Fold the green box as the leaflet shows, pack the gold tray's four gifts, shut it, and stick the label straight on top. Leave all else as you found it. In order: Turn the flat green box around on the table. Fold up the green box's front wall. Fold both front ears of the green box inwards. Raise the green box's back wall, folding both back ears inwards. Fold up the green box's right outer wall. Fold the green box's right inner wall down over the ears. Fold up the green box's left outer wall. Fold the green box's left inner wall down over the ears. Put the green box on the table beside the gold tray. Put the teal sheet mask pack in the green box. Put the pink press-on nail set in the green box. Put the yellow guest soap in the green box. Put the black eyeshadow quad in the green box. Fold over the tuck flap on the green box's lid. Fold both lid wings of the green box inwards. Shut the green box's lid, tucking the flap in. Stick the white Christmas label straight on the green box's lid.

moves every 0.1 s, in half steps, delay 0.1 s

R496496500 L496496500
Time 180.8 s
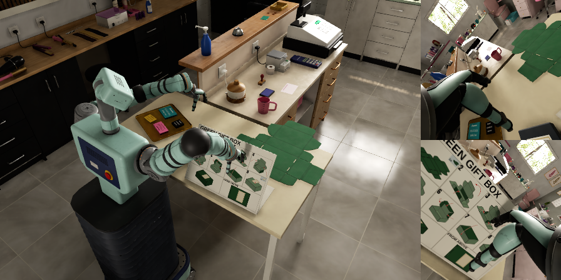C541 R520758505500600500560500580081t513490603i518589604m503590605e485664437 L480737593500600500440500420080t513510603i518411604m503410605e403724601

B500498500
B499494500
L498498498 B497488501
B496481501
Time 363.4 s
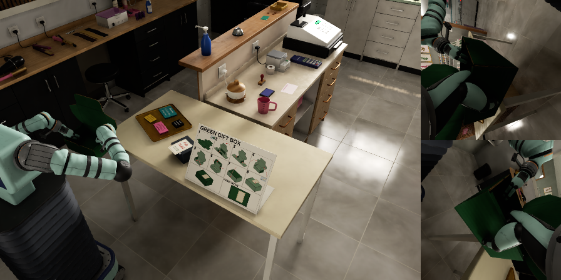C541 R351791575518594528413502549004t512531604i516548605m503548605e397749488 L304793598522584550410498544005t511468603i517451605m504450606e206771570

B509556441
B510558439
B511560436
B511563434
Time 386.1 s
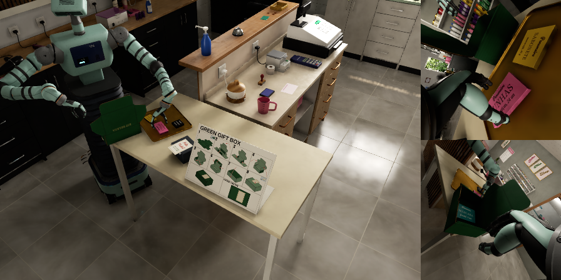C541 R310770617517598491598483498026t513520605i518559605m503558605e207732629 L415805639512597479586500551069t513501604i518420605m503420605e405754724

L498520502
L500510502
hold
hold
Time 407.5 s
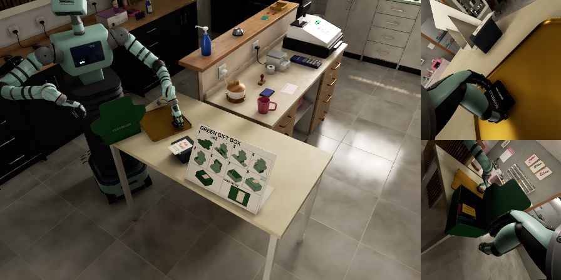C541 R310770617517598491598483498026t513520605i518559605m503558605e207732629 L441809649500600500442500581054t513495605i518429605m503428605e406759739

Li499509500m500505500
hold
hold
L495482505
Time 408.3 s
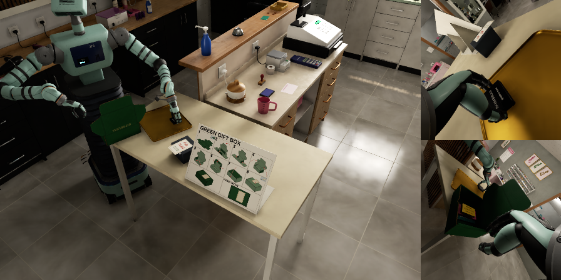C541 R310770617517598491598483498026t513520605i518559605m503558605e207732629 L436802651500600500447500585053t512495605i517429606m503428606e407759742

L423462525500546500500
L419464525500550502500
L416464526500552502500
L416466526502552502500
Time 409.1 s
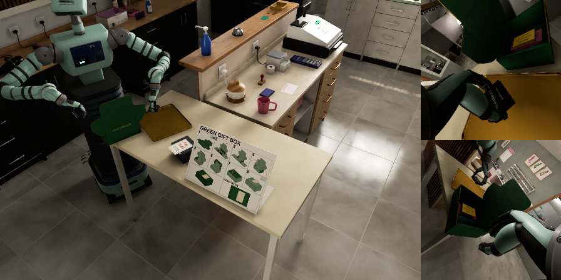C541 R310770617517598491598483498026t513520605i518559605m503558605e207732629 L402787662501600500516500599053t512495605i517429606m503428606e412753756

L417482472500544502500e492508445
L415490454502542500500e487510424
L414494443502540500500
L415496440500538502500
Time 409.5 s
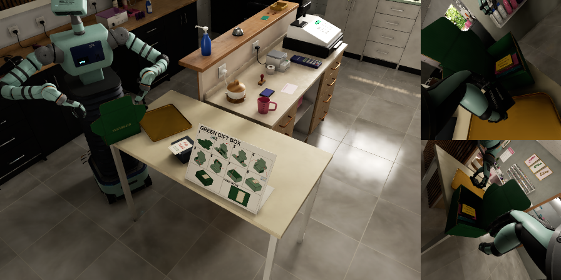C541 R310770617517598491598483498026t513520605i518559605m503558605e207732629 L384785654501600501548499588053t512495605i517429606m503428606e411753746

L414496442498538502500
L416494444498538500500
L418496444500538500500
L425504449500532500500
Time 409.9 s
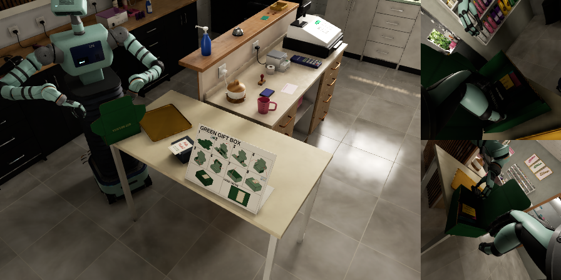C541 R309770617517598491598483498026t513520605i518559605m503558605e207732629 L365785641501600500571499570053t512495605i517429606m503428606e405754726

L440518459498526500500e451510440
L465536472498514502500
L486552486500504502500
L499550494
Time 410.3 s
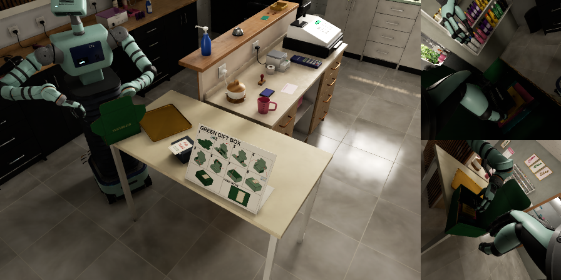C541 R309770617517598491598483498026t513520605i518559605m503558605e207732629 L354791632500600501581500558053t512495605i517429606m503428606e396755713

L502538498
L500526500
L500514502
L502504502
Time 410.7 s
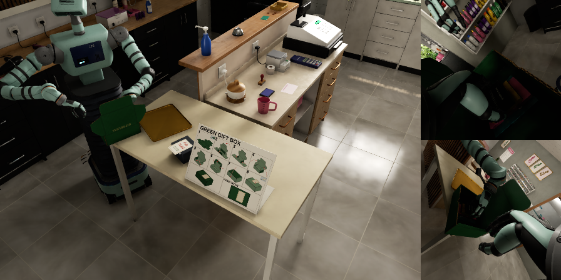C541 R309770617517598491598483498026t513520605i518559605m503558605e207732629 L354799631500600501581500558053t512495605i517429606m503428606e392759713

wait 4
L502498504
hold
L502498504
Lt501488499i500508499m500504499
hold
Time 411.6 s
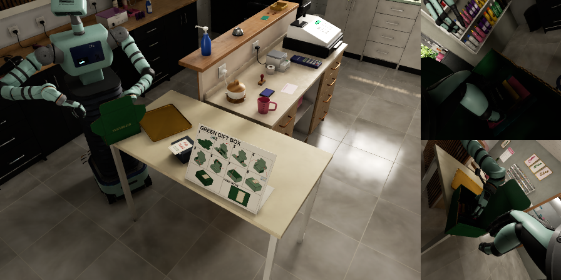C541 R309770617517598491598483498026t513520605i518559605m503558605e207732629 L354800631500600501581500558053t512495605i517429606m503428606e392759713

hold
Lt501494500i500504500m500502500
Lt500500501i500500501m500500501
L502496502t500501500i500499500m500499500
Lt500501500i500499500m500498500
Lt500502500i500498500m500498500
Lt500503500i500497500m500497500
Lt500504500i500494500m500495500
Lt500501500
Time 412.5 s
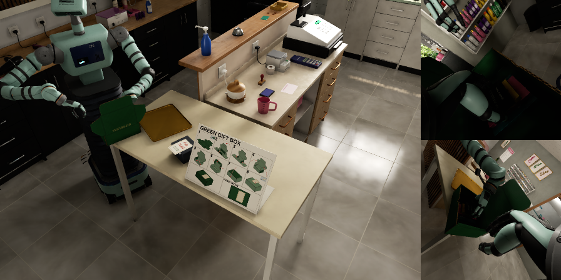C541 R309770617517598491598483498026t513520605i518559605m503558605e207732629 L355800631500600501581500558060t513499605i518426606m503426606e392759713

hold
hold
L500496504
hold
L500486504
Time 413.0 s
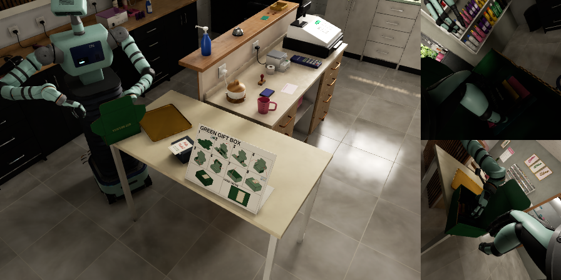C541 R309770617517598491598483498026t513520605i518559605m503558605e207732629 L355800631500600501581500558066t513500605i518421606m503422606e392759713

L499466506
L501444512498500500500
L506426521
L515428530496494504500
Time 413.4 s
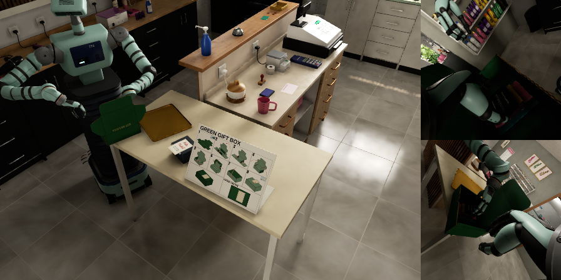C541 R309770617517598491598483498026t513520605i518559605m503558605e207732629 L355791633500600500581500558066t513500605i518421606m503422606e395757713

L522446539489484509500
L525462541484478512500
L525470543482476514500
L523472543480474514500e509530576
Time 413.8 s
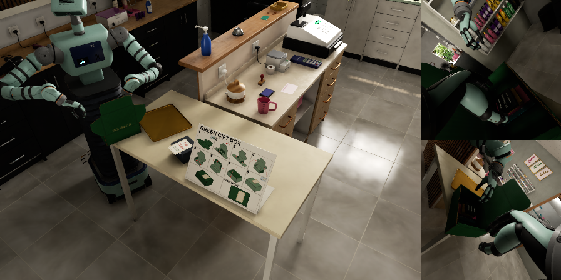C541 R309770617517598491598483498026t513520605i518559605m503558605e207732629 L359780640495599490573511567066t513500605i518421606m503422606e402756723

L523474541480474514500e503532577
L523474541480474512500e499528576
L525476541480474512500e495528578
L525476541480474514500e489526577
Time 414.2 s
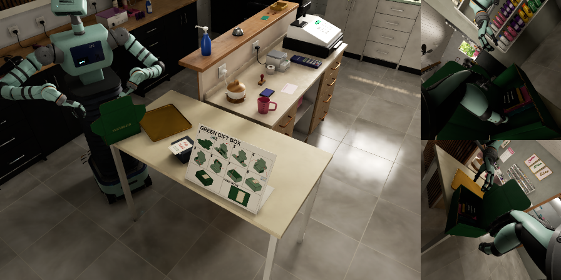C541 R309770617517598491598483498026t513520605i518559605m503558605e207732629 L364775648489596473557528577066t513500605i518421606m503422606e404762740

L523476541480474514500e481526574
L520476537482478512500e478524566
L517480530485482508500
L512488520491488505500
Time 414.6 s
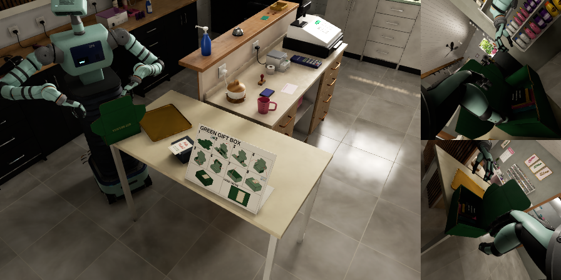C541 R309770618517598491598483498026t513520605i518559605m503558605e207732629 L369770656486590458539544581066t513500605i518421606m503422606e400767757

hold
L500498502
hold
hold
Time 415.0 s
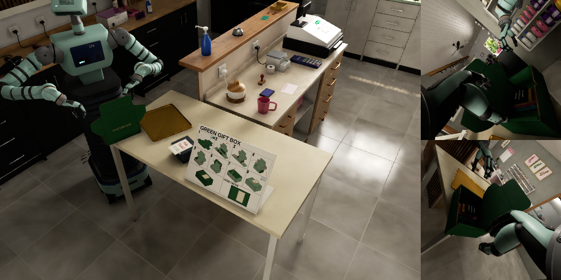C541 R310770617517598491598483498026t513520605i518559605m503558605e207732629 L370769657487589456535546581066t513500605i518421606m503422606e399769761

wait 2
L498496504
hold
L498498502
hold
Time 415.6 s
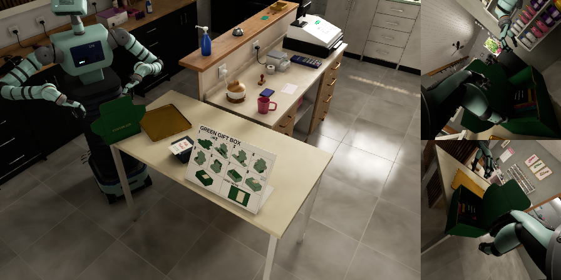C541 R309770617517598491598483498026t513520605i518559605m503558605e207732629 L369769658487589456535546581066t513500605i518421606m503422606e398769761

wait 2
Lt500501500i500498500m500499500
Lt500505500i500495500m500496500
Lt500508499i500492499m500493500
Lt500509499i500492499m500491500
Lm501493500
hold
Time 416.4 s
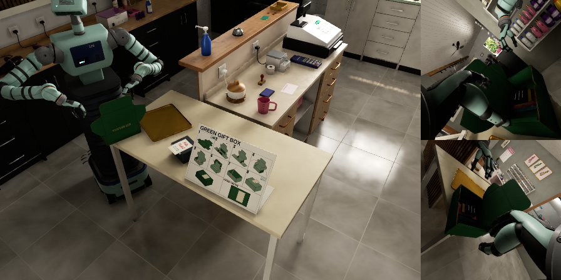C541 R309770617517598491598483498026t513520605i518559605m503558605e207732629 L369769658487589456535546581080t513507604i518413605m503415606e398769761

hold
hold
R507490505501500494500t500497500i500502500m500503500 L506496503499494506500t500493501i500503500m500502499
R519482510501498488500t500492500i500508500m500508500 L512496503498490514500t500487501i500508500m500508499
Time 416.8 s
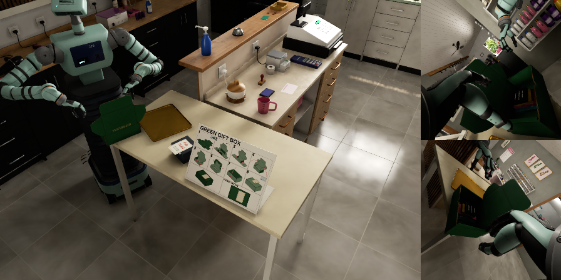C541 R310770617518598491598482498026t513520605i518559605m503559605e207732629 L370769658486588455535546582080t513510603i518413605m504411606e398769761

R532474520502496480500t500487500i500513500m500513500 L520496504501484522500t500485501i500511500m500511500
R545464526506496470500t500483500i500516500m500516500 L528496505502476530500t500488500i500509499m500513500
R553460528506496466500t500482500i500517500m500517500 L534494506502472534500t500494500i500509499m500512500
R555458529506496464500t500482499i500514500m500518500 L536494506502470536500t500494500i500505500m500510500
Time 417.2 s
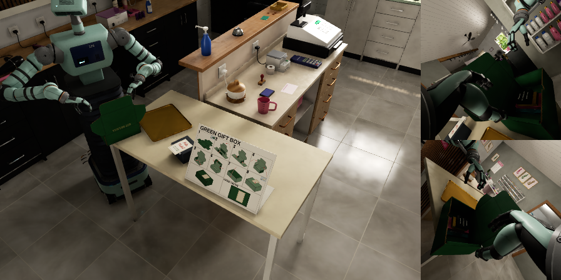C541 R320762622538593495593462500062t512502605i518577606m503577606e210739629 L375768658475585453509550586054t513493604i517427605m504426605e395771765

R552460524504496462500t500487498i500510499 L536494506501470538500i500506500m500505500
R546464518504496462500i500506498 L536494506501470538500t500496500i500502500m499500500e466520512
R538472504502498464500 L536496506504470537500t500493500i500505500m500501500e467522508
R529478491500500464500 L536496506503468539500t500499500i500501500m500501500
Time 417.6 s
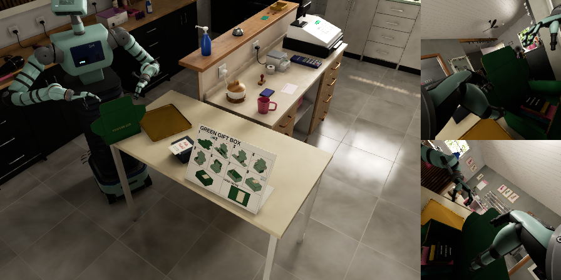C541 R330755626559581500581441500081t512490603i518586605m503589606e214747630 L382767659463577448479547585046t513489605i517431605m503430605e390774768

R522484484501500462500 L534494506501468538500t500496500i500504500m500503500
R516486482501502462500e504524515 L534494506502470536500t500502500i500499500m500501500
R516488480499504462500e514538522 L534496506502470536500t500502500
R521488476498504464500e539578547 L533496508503470539500
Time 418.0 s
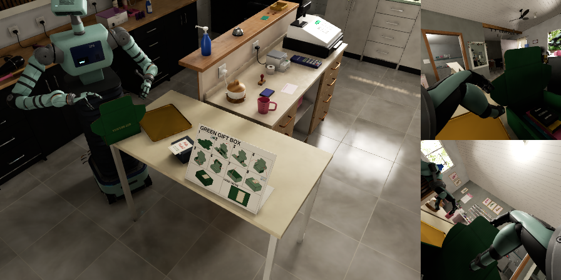C541 R336751622579561500561421499081t512489603i518585605m503589605e216753634 L390766660455566440447535577041t513487605i517434605m504432605e384778769

R529490473498508466500e572608571 L533496508503470539500
R542494471496510465500e596604578 L534496506502470536500
R556500468496514469500e612582572 L534496506502470534500
R564502467495518473500e617558562 L530496506502474532500
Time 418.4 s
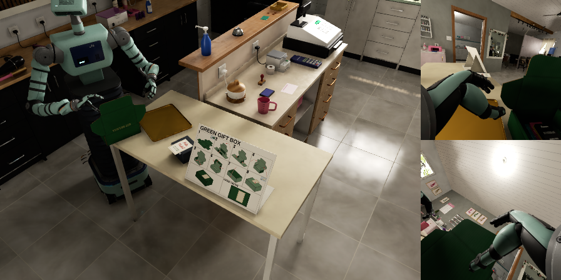C541 R344749615592538494538408497081t512489603i518585605m503589605e230773646 L397765661452554430424514563043t513488605i517432605m504432605e378781767

R553502476496516481500e595534548 L520496504501480524500
R536500486497512488500e565516532 L512496503500486516500
R517498494e534506516
hold
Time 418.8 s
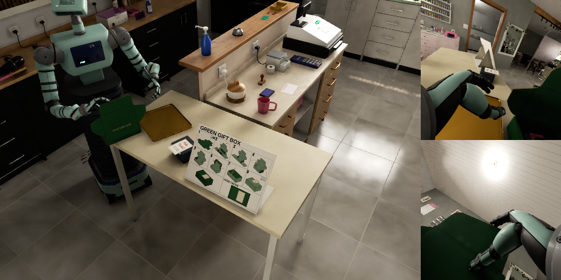C541 R355750610595526484525403496081t512489603i518585605m503589605e251781657 L402765661454546424415500552043t513488605i517432605m504432605e375783764

L496496502
hold
hold
hold
hold
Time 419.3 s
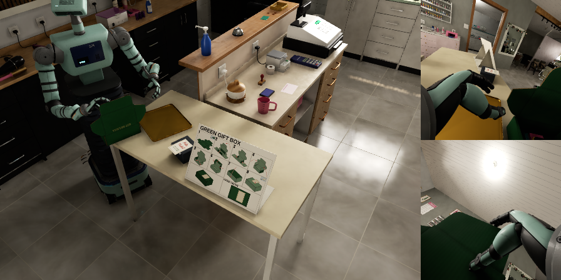C541 R355750610595526484526403496081t512489603i518586605m503589605e252782658 L401765661454546424415500552043t513488605i517432605m504432605e375783764

hold
hold
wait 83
R498502502
R498506502500500498500
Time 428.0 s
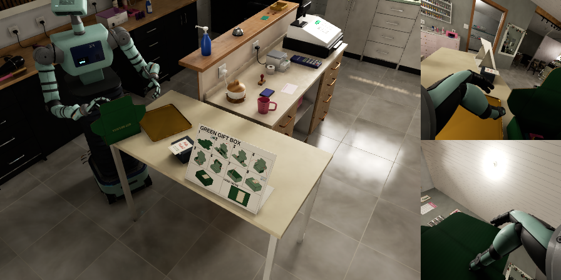C541 R355750610595526484526403496081t512489603i518587605m503589605e252782658 L401765661454546424415500552043t513488605i517432605m504432605e375783764

R498512504500502496500
R497516506498502496500
R495512509498502496500
R492510515499502494500
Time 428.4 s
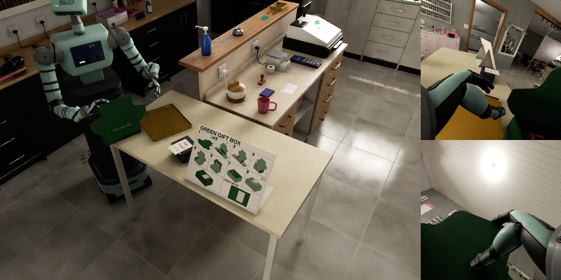C541 R355753610596523483523403496081t512489603i518590604m503589605e254783662 L401765661454546424415500552043t513488605i517432605m504432605e375783764

R488508519499500492500
R487508521499500492500
R487508521497500492500i500495502
R487508521497500490500i499493503
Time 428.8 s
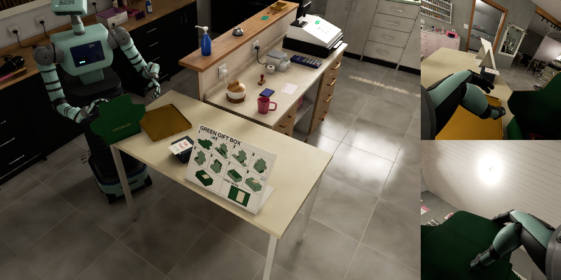C541 R352754615597517482517401497081t512489603i518594602m503589605e256785669 L401765661454546424415500552043t513488605i517432605m504432605e375783764

R487510521499500492500i499492503
R488512519499500494500i499490504
R488514517i499489504
R488518515i499487505
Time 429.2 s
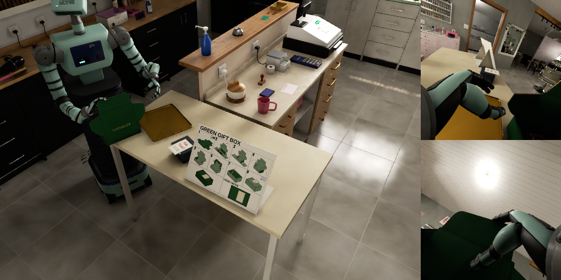C541 R350756620598511482511401498081t512489603i518596601m503592605e257787678 L401765661454546424415500552043t513488605i517432605m504432605e375783764

R488520513502500504500i499485505
R489522511503500506500i499483506m500496501
R491524509503500508500i498481506m500495501e471504503
R491526507503500510500i498479507m500493501e464502496
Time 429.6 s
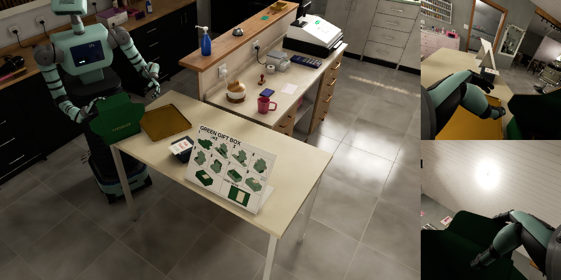C541 R347758623598513482512401498081t512489603i519597601m504594604e255788681 L401764662454546424415501552043t513488605i517432605m504432605e375783764

R491526505503500512500i498479506m500493501e462500494
R491520509502500514500i498481505m500498500e461498489
R489518511504500517500m500501500
R487516511504500519500i499491502m500502500
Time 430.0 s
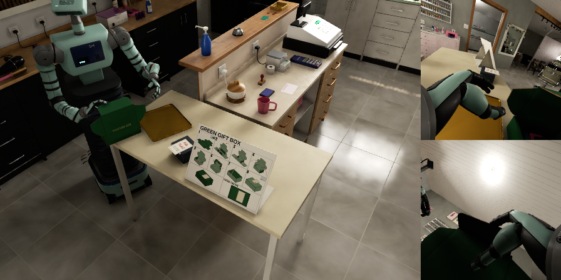C541 R345764625596522482521402496081t512489603i517582606m504587605e247788680 L401765661454546424415500552043t513488605i517432605m504432605e375783764

R487516509504500521500i499495501m500502500e456492479
R487516507505500523500i499498500e450488466
R489516505505498527500i499500500
R490518503505498529500i500502499
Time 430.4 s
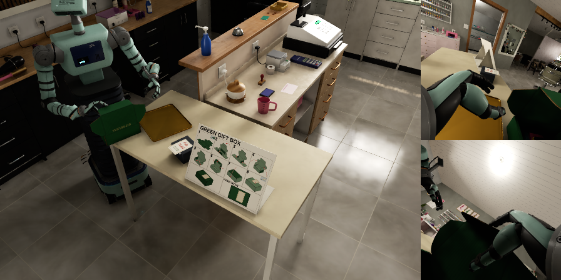C541 R342768627591537483537407493081t512489603i517579607m503589605e237786675 L401765661454546424415500552043t513488605i517432605m504432605e375783764

R488516503505500529500i500504499e426438393
R488514503505498529500i501504499e459460437
R492514499507498529500i500505498e502502502
R495518495508502531500i500504499e523520525
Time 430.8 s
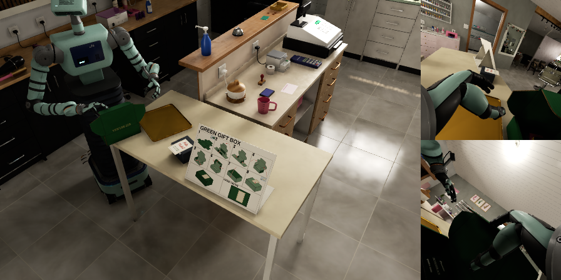C541 R340772627581556486556417491081t512489603i518585606m504590605e223777657 L401765661454546424415500552043t513488605i517432605m504432605e375783764

R496514496505502527500i500503499e522514517
R498510496504502521500i500504499
R498506496m500494501
Rm499493502
